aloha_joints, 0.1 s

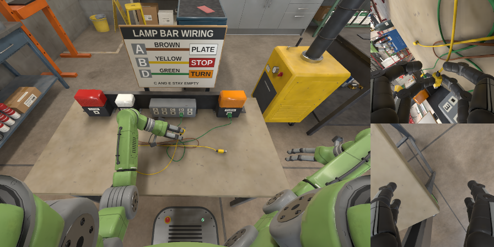R joints 57 -26 88 55 71 -152 132, 315 -512 908, 11 2 -99, -54 -84 -8, 126, tips 18 -74 147, 18 74 147, -18 74 147, -18 -74 147. L joints 5 -17 57 66 105 -128 -62, 469 20 893, 0 -84 -54, 47 47 -75, 32, tips 18 24 130, 18 -24 130, -18 -1 139, -18 23 148. Torso joints 663. Base. Head 0 54. Camera 105 -1 1500, 58 0 -81, 0 -100 0
[0.089, -0.300, 0.992, 1.146, 1.840, -2.242, -1.077, 0.26, 0.018, 0.024, 0.130, 0.018, -0.024, 0.130, -0.018, -0.001, 0.139, -0.018, 0.023, 0.148, 1.003, -0.455, 1.539, 0.959, 1.237, -2.661, 2.308, 1.00, 0.018, -0.074, 0.147, 0.018, 0.074, 0.147, -0.018, 0.074, 0.147, -0.018, -0.074, 0.147, 0.663, 0.000, 0.000, 0.000, 0.000, 0.948]

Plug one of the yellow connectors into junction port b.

[0.216, -0.275, 0.985, 1.060, 1.912, -2.201, -0.968, 0.25, 0.018, 0.024, 0.131, 0.018, -0.024, 0.130, -0.018, 0.012, 0.131, -0.018, 0.008, 0.144, 1.002, -0.455, 1.539, 0.960, 1.236, -2.661, 2.308, 1.00, 0.018, -0.074, 0.147, 0.018, 0.074, 0.147, -0.018, 0.074, 0.147, -0.018, -0.074, 0.147, 0.663, 0.000, 0.000, 0.000, -0.001, 0.947]
